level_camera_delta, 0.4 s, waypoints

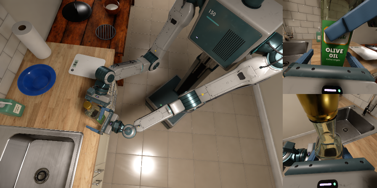R -180 732 180, -30 61 -73, -93 -1 37, 62. L -194 809 187, -92 7 38, 38 0 93, 110. Camera 934, 7 92 38, 100 -8 0

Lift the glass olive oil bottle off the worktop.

R501498501500500500490 L497500502500500500500
